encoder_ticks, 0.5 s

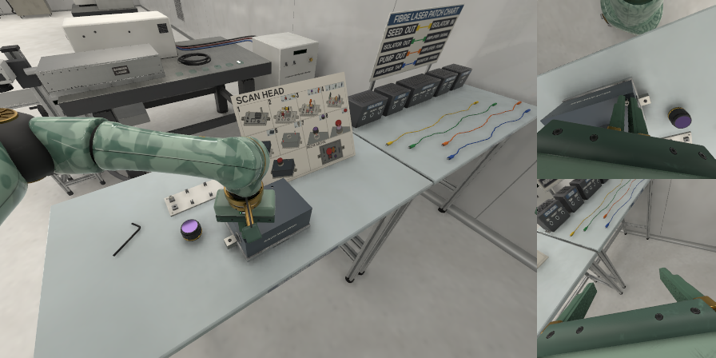R joints 77 106 -85 119 58 -46 -110, 431 -566 187, 72 -26 -65, -34 -94 0, 110. L joints 96 25 -101 108 113 -95 116, 419 68 100, 3 0 -100, -5 100 0, 8. Torso joints 352. Base. Camera 143 5 532, 72 5 -69, 7 -100 0
2923,3257,1086,3407,2710,1528,792,110,3138,2329,898,3281,3334,966,3370,8,352,0,0,2048

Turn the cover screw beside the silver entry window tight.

2923,3259,1088,3407,2714,1527,789,110,3057,2337,994,3280,3332,858,2646,0,350,0,0,2048
